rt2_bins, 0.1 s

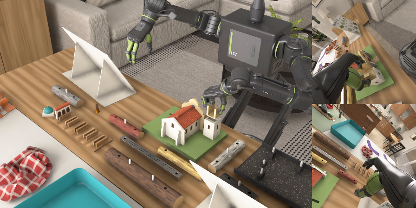R 603 -184 1100, 1 -1 -100, 100 -1 1, 77, tips 15 1 124, 24 93 125, 6 93 125, -10 40 66, -21 39 59. L 478 101 915, -1 0 -100, -1 100 0, 38, tips 15 -19 124, 24 -72 125, 6 -73 125, -10 -43 56, -22 -42 51. Base. Camera 1523 765 1789, -60 -56 -57, -69 73 0

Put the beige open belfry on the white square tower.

0 128 128 128 128 128 128 50 128 128 128 128 128 128 128 128 128 128 128 128 128 128 128 129 127 125 129 127 126 193 128 128 128 128 128 128 128 128 128 128 128 128 128 128 128 128 128 128
